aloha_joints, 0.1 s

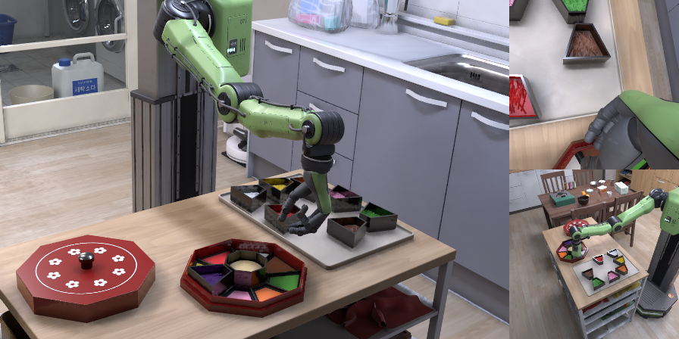R joints 64 14 37 -102 -50, 616 -337 85, -50 -44 -75, 62 42 -66, 17, tips 15 31 125, 24 63 125, 7 62 126, -10 40 66. Torso joints 666. Base. Camera 1456 -1425 788, -60 69 -39, 74 67 5
[1.118, 0.237, 0.653, -1.784, -0.865, 0.17, 0.015, 0.031, 0.125, 0.024, 0.063, 0.125, 0.007, 0.062, 0.126, -0.010, 0.040, 0.066, 0.666, 0.000, 0.000, 0.000]

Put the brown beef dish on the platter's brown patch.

[1.125, 0.182, 0.644, -1.819, -1.117, 0.17, 0.015, 0.030, 0.124, 0.024, 0.062, 0.125, 0.007, 0.062, 0.126, -0.010, 0.040, 0.066, 0.666, 0.000, 0.000, 0.000]
